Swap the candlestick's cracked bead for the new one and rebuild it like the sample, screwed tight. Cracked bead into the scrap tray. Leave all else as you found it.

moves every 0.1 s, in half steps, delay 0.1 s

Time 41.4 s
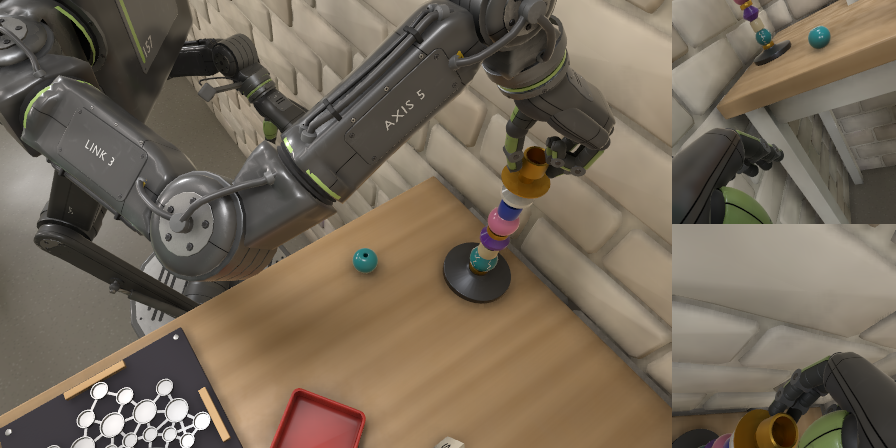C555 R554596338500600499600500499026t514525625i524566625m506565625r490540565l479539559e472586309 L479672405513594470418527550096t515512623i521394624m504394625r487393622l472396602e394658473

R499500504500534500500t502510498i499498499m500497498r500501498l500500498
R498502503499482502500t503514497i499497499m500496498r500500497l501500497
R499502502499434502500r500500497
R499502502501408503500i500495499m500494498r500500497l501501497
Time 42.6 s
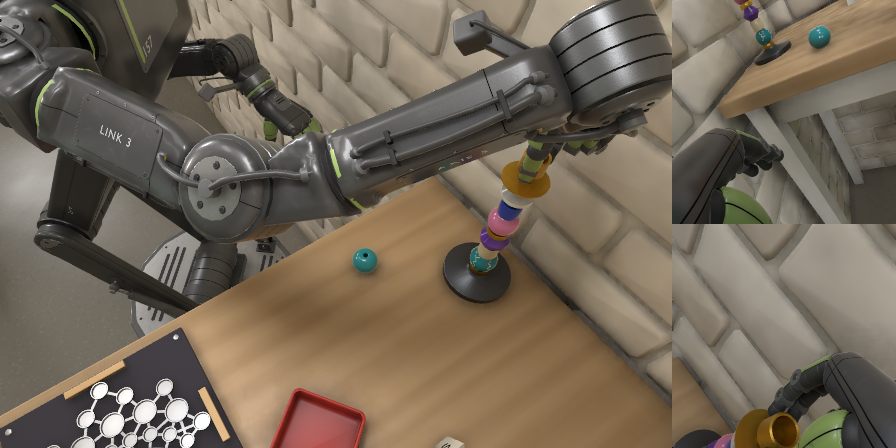C555 R555596338500600500558500581023t516527624i524565625m507564625r490541558l479540552e479581318 L479672405513594470418527550096t515512623i521394624m504394625r487393622l472396602e394658473

R498494503497542501500t500497500i500504500m500504500
R497496501498570499500t500494500i500508500m500509500r500500502l500500501e467532449 Le499500502
R496496502498586499500t499494499r500500503l500500502
R495496504500594500500t499505500i500496500m500496500r500500507l500499506
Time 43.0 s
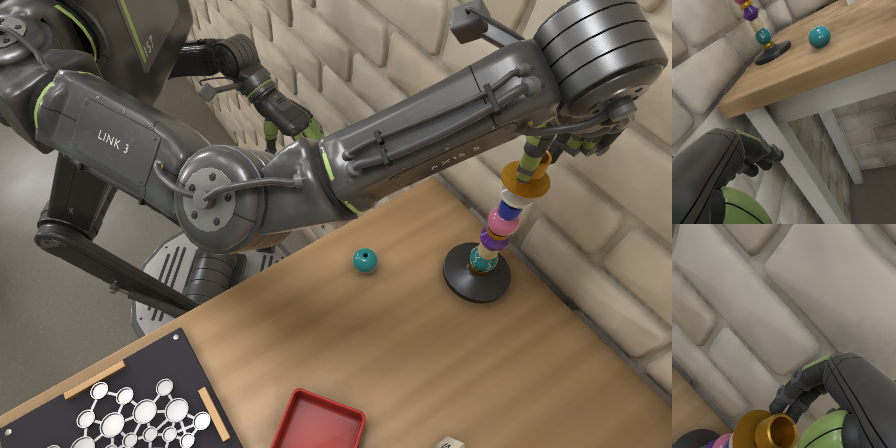C555 R555596338500600499572500570032t516522625i524570625m507569625r491540560l478540554e475584313 L479672405513594470418527550096t515512623i521394624m504394625r487393622l472396602e394658473

R498498506501598498500t499507500i499495500
R499498504499600497500t499506500i499494500m500495500
R499498504498600499500t500505500i500494500m500495500
R499496504500598500500t501504499i500498499m500499499r500500499
